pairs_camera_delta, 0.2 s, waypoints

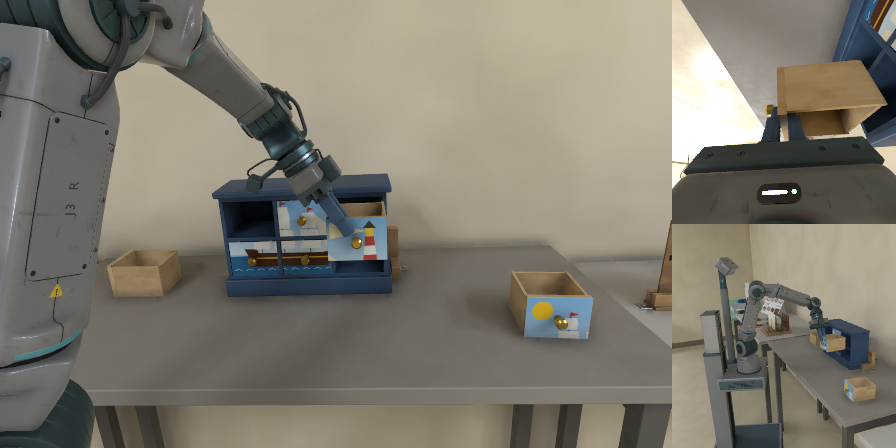R 17 4 712, 57 79 22, 7 -31 95, 9. Base. Camera 416, -5 -95 -30

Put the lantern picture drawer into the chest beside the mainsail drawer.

position x=-1 y=-2 z=+8 rotation rx=-0.2 ry=+0.1 rz=-0.3 grip=-9 | base forward=+0 left=+0 turn_left=+0.0
